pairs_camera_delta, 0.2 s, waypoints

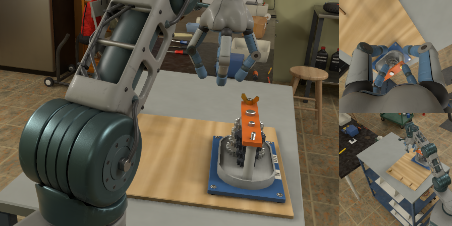R 113 -88 893, -5 92 39, 99 9 -7, 59, tips 0 -39 157, 39 0 157, 0 39 157, -39 0 157. Base. Camera 436, 5 -92 -39

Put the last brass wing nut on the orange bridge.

position x=-48 y=-14 z=+21 rotation rx=-0.2 ry=+3.2 rz=+1.4 grip=-1 thumb thumb_x=+0 thumb_y=+0 thumb_z=+0 index index_x=+0 index_y=+0 index_z=+0 middle middle_x=+0 middle_y=+1 middle_z=+0 ring ring_x=+0 ring_y=+0 ring_z=+0 | base forward=+0 left=+0 turn_left=+0.0
